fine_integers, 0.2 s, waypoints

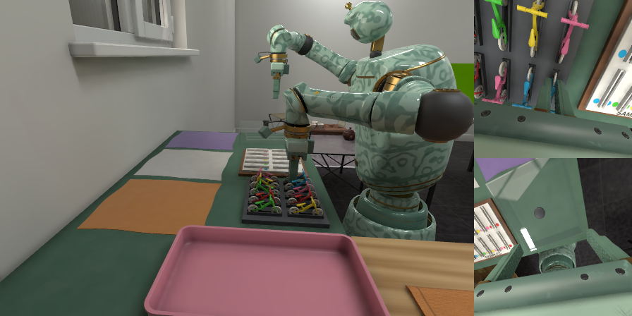R 494 -75 198, 0 0 -100, 0 -100 0, 110. L 418 386 32, 1 -1 -100, 9 -100 1, 8. Base. Camera 441 1092 346, 17 -92 -35, -98 -18 1
49370,-7472,19832,31411,7,-21,11000,41750,38604,3230,31310,1385,123,825,0,0,0

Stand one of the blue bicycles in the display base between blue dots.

49371,-7482,19842,31413,13,-2,11000,41724,38586,3234,31283,1383,-97,598,8,-7,0
